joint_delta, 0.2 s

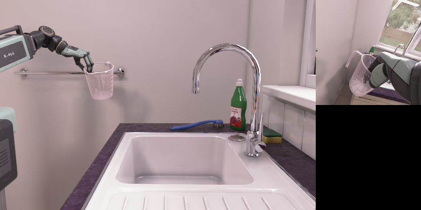R joints 16 108 5 3 -49 -80 84, 480 -275 1169, 30 -30 -90, -16 -95 27, 0, tips 17 36 124, 21 51 126, 4 48 123, -13 48 121. Torso joints 684. Camera -770 -629 1228, 98 3 -17, 3 -100 0

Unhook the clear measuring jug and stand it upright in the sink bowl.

R584489503503516521449500t501535482i497475487m501495498r502495497
